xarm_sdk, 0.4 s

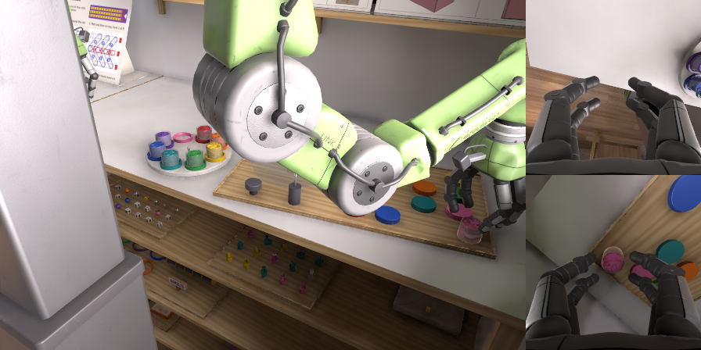R 423 -423 860, 0 0 -100, 58 82 0, 46, tips 18 -31 146, 18 31 146, -18 31 146, -18 -31 146. L 328 495 935, 0 0 -100, 23 -97 0, 40, tips 18 28 147, 18 -28 147, -18 -28 146, -18 28 147. Base. Camera -256 -385 1277, 74 43 -52, 51 -86 1
right.set_servo_cartesian([423.3, -423.5, 860.1, 180.0, 0.2, 144.8])
right.set_gripper_position(310)
right.move_thumb(18.4, -31.2, 146.0)
right.move_index(18.4, 30.7, 146.4)
right.move_middle(-18.4, 31.2, 146.3)
right.move_ring(-18.4, -31.3, 146.4)
left.set_servo_cartesian([327.9, 494.9, 935.2, -179.8, 0.2, 13.5])
left.set_gripper_position(271)
left.move_thumb(18.2, 28.4, 146.6)
left.move_index(18.4, -27.8, 146.8)
left.move_middle(-18.4, -27.6, 146.1)
left.move_ring(-18.4, 28.2, 147.0)
base.move(0.0, 0.0, 0.0)

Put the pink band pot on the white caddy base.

right.set_servo_cartesian([423.1, -422.8, 841.3, 179.9, 0.1, 144.8])
right.set_gripper_position(151)
right.move_thumb(18.4, -19.1, 146.1)
right.move_index(18.4, 17.8, 146.4)
right.move_middle(-18.4, 18.3, 146.3)
right.move_ring(-18.4, -18.5, 146.4)
left.set_servo_cartesian([328.0, 494.9, 935.2, -179.9, 0.2, 13.5])
left.move_thumb(18.1, 28.5, 146.9)
left.move_index(18.4, -27.4, 146.5)
left.move_middle(-18.4, -27.6, 146.0)
left.move_ring(-18.4, 28.9, 147.2)
base.move(0.1, 0.1, 0.0)
